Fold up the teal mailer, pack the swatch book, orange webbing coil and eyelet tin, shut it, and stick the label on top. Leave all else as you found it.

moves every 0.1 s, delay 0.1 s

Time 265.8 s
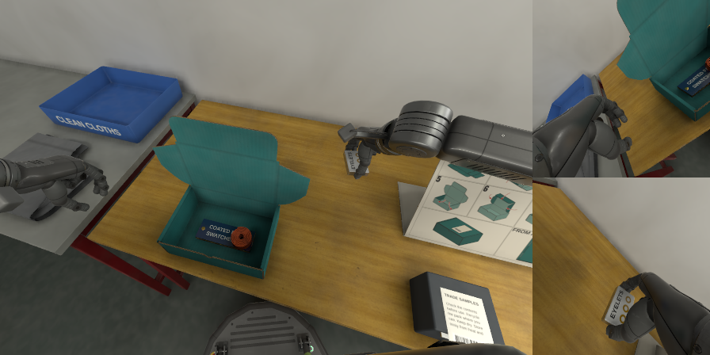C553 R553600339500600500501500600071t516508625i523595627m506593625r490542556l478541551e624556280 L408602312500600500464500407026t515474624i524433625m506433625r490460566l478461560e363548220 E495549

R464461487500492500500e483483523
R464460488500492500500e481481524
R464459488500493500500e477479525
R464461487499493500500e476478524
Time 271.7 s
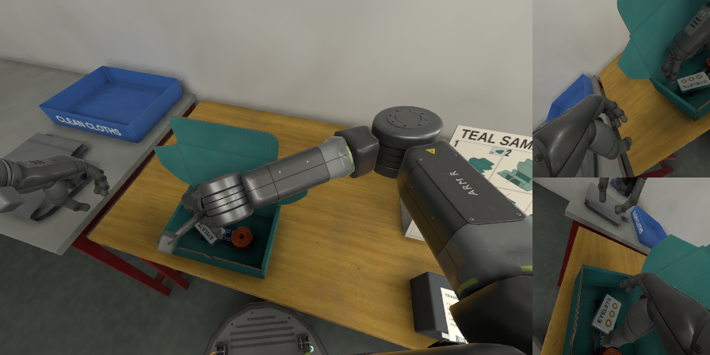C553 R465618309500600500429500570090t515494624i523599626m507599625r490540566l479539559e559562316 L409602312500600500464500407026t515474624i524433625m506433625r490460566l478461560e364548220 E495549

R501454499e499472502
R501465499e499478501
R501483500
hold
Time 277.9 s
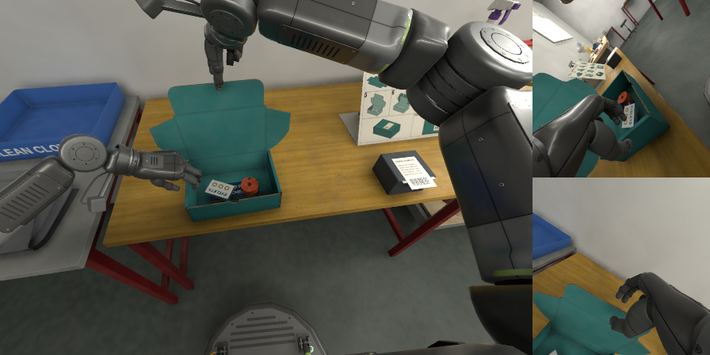C553 R475564364483598515482482597030t515524624i523570625m507569625r490540566l478539560e564538315 L448622333513596524403517485032t515476624i524429625m506429625r490460566l478461560e377587256 E495549

R497522504t500508498i500496499m500496499r500500498l501500498 L501522499t501488498i499504500m500505499r500500498l500499498
R497520503499500500500t500501500i500499500m500499500r500500499l501500500 L501520499t500499500i500499500m501500500r500500499l501500500
R499512501t500507499i500496500m500496499r500500499l500500499 L501512499t501494499i500504499m500504499r500500498l501500499
Rt500498501i500500501m500500501r500500501l500500501 Lt499506501i500499500m500499501r500500501l500500501
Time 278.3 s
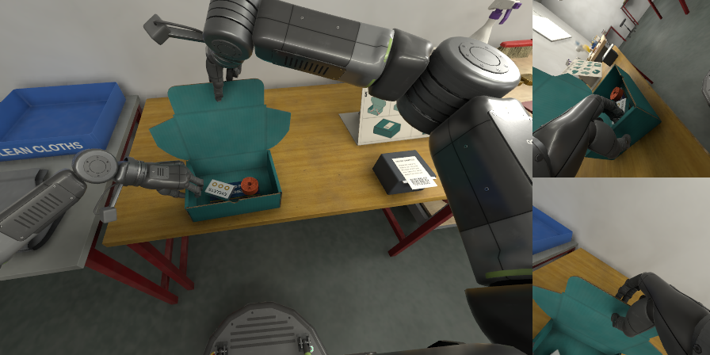C553 R474572365483598513482484597023t515528624i523567625m507567625r490540565l479539559e563542315 L448631332513596523403517486024t515470623i523431625m506432624r490460565l479461559e378590255 E495549

Rt500504500i500498500m500498500r499500500l500499500
R501499499t500497501i500501500m500502501r500500501l500500501
Rm500501500
hold
hold
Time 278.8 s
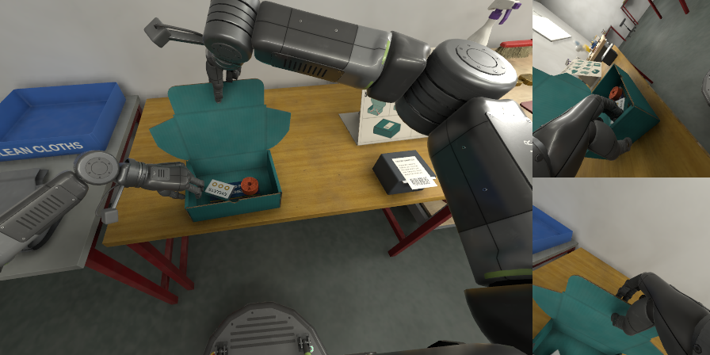C553 R474572366483598513482484597025t515527625i523567625m507567625r490540566l478539560e563542315 L448631332513596524403517485029t515475624i523431625m506431625r490460566l478461560e378590255 E495549

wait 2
Rt500506500i500495500m500495500 Lt500495500i500503500m500505500
hold
Rt500506500i500495500m500495500 Li500503500m500505500
Rt500505500i500495500m500495500 Lt500496500i500503500m500505500
Rt500505500i500495500m500495500 Li500503500m500505500
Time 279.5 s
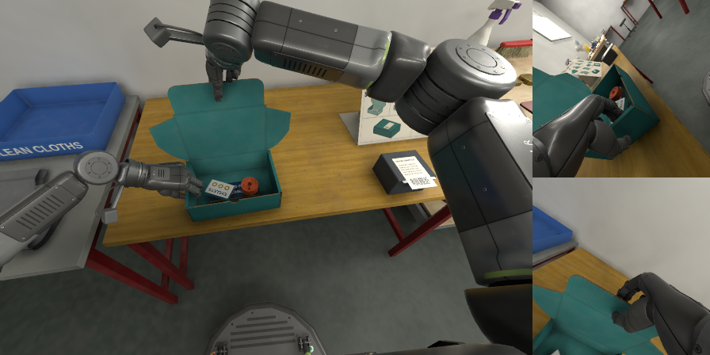C553 R474572366483598513482484597013t515533625i524562625m507562625r490540566l478539560e563542315 L448631332513596524403517485020t515470624i523434625m506437625r490460566l478461560e378590255 E495549

Rt500505500i500495500m500495500 Lt500497500i500503500m500505500
Rt500505500i500495500m500495500 Lt500497500i500503500m500505500
Rt500500499i500495500m500495500 Lt500496500i500503500m500505499
Ri500494500m500495500 Lt500496500i500503500m500500499
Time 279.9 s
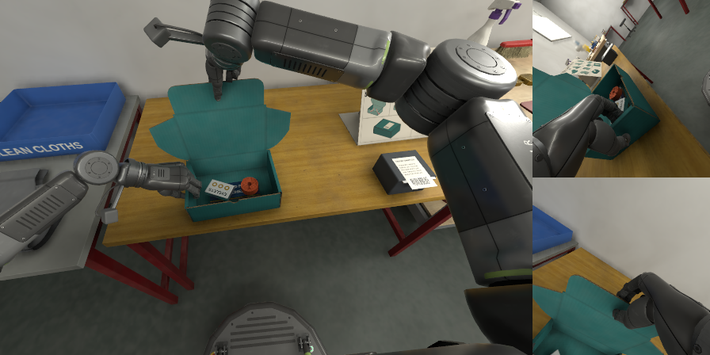C553 R474572366483598513482484597002t515538625i524555626m507554626r490540566l478539560e563542315 L448631332513596524403517486010t515466624i523438625m506442626r490460566l478461560e378590255 E495549

Rt500510497i499497498m499497498r500500499l500500499 L500499499t500496500i500504500
Rt502521493i498493496m499494496r500500497l500500497 Lt500501500
Rt503530487i497490494m499490493l501500497 Li500504500
R501499499i497487494m499488493r500500497 Lt501491497i500503499m500505498r500500499l501500499
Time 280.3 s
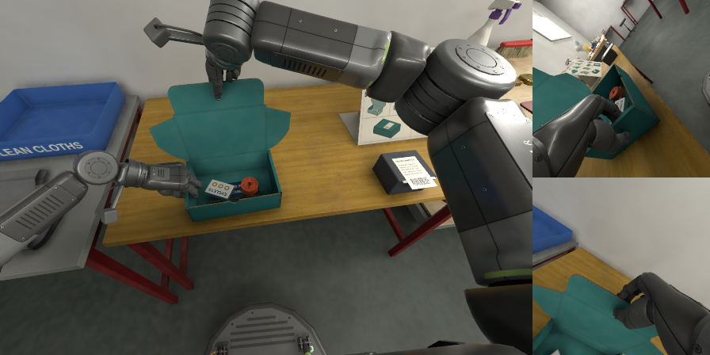C553 R474573366484598513482484597000t515541624i523554625m506554625r490540564l478539558e563542315 L448631332513596524403517486009t515465624i523441625m506440625r490460566l478461560e378590255 E495549

Rt503526488r500500497l501501498 Lt502479493i499508497m500510496r500500497l501500497
Rl501500498 Lt503472488i498512495m499513494
Rr500500497l500500498 Lm499513494r500500497l501500497
Rl500500498 Li497513495r500500497
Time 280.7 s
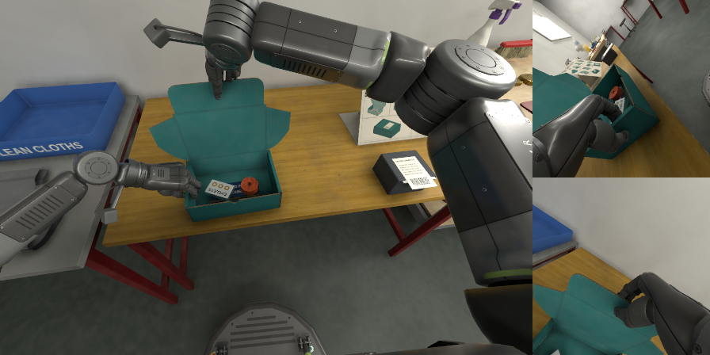C553 R474573366484598513482484597000t515542624i523554625m505554625r490540561l479540555e563542315 L448631332513596524403517485004t515461624i524442625m506442625r490460563l479461557e378590255 E495549

Rr500501497l500500498 Ll500500498
Lr500500497l500500498
Rr500501498l500501498
Lm499514493r500499497l500499498
hold
Rr499501499l500501499
R502498499 L502498499r500499498l500499498
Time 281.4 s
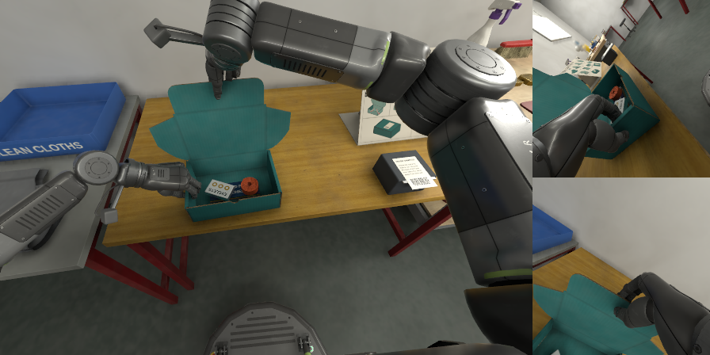C553 R474573365483598513482484597000t515542624i523554625m505554625r490542556l478542551e563542315 L448631332513596524403517485004t515461624i523442625m508442625r490459557l478459552e378590255 E495549

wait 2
Li499512495r499498499
hold
R501498498501500500500
R502499494507500501500 L501500499
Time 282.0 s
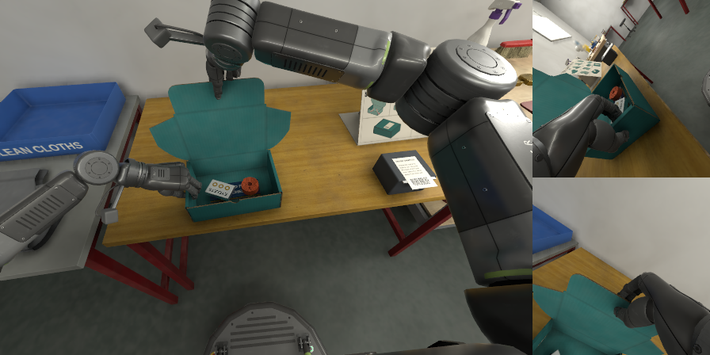C553 R474573365483598514482483597000t515542624i523554625m505554625r490542556l478542551e563542315 L448631332513596524403517485004t515461624i524442625m508442625r490457556l478459551e378590255 E495549

R503499489514500503500 L501501499
R504500486517500504500
R504501487517500504500 L501501499
R503503490517500503500e507508500
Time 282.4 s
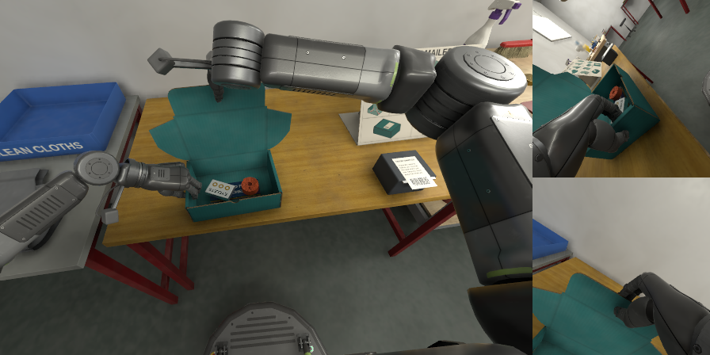C553 R474573362479591535483462591000t515542624i523554625m505554625r490542556l478542551e568545315 L448631333513596524403517485004t515461624i524442625m508442625r490457556l478459551e378590255 E495549

R502506494517500503500e505509500
R501509496517500503500t502525489r500501499e503512500
R501512497517500503500e501517501
R501516499517500503500e500521501
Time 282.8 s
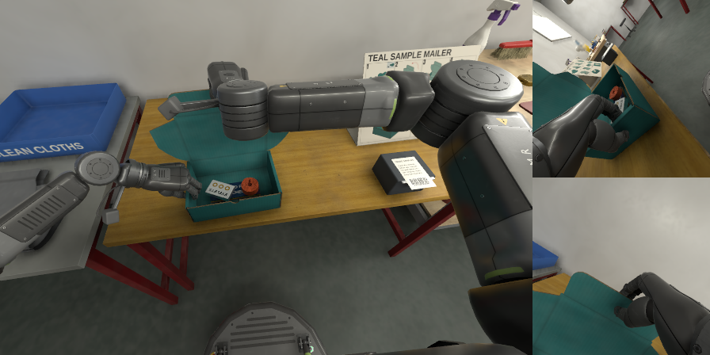C553 R474574361475576560486435575000t515543623i523556626m505555625r490543556l478542551e570549316 L448631333513596524403517485004t515461624i524442625m508442625r490457556l478459551e378590255 E495549

R500520502517500503500e499523501
R500524505516500503500t503525488i497485494m500487493
R500527507515500503500
R499528508515499503500
